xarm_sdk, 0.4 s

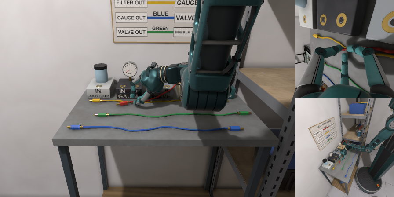R 520 -204 25, 57 23 -79, -73 -29 -62, 15, tips 0 -16 153, 13 7 151, -14 8 152. Base. Camera -38 253 384, 66 -61 -45, -68 -73 0
arm.set_servo_cartesian([520.4, -203.8, 25.4, -141.8, -0.1, -68.0])
arm.set_gripper_position(86)
arm.move_thumb(0.0, -16.3, 152.6)
arm.move_index(12.9, 7.4, 151.1)
arm.move_middle(-14.0, 8.1, 152.4)
base.move(0.0, 0.0, 0.0)

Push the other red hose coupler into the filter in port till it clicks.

arm.set_servo_cartesian([504.8, -188.4, 25.1, -142.0, 0.1, -67.9])
arm.set_gripper_position(91)
arm.move_index(14.0, 8.5, 153.2)
arm.move_middle(-13.9, 8.2, 152.5)
base.move(-0.2, 0.0, 0.0)
